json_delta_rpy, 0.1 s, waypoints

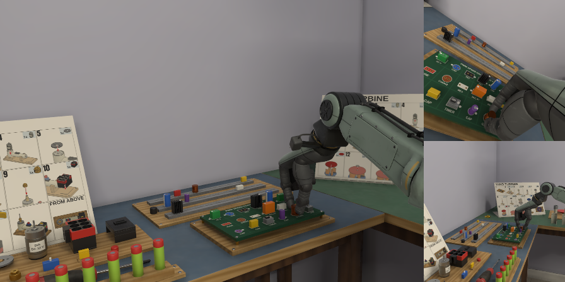R 445 -278 800, 3 -1 -100, 81 -58 3, 4, tips 21 39 148, 22 70 150, 8 54 76, -13 52 68. Base. Camera 130 513 1104, 56 -81 -18, -83 -56 -4

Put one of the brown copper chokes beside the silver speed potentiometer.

{"arm": {"position": {"x": 0.2, "y": 0.0, "z": -0.1}, "grip": 0.00, "thumb": {"thumb_x": 2.6, "thumb_y": 12.8, "thumb_z": -3.9}, "index": {"index_x": 1.6, "index_y": -10.8, "index_z": -3.8}, "middle": {"middle_x": -0.1, "middle_y": -0.1, "middle_z": 0.6}, "ring": {"ring_x": 0.0, "ring_y": -0.8, "ring_z": 0.0}}}
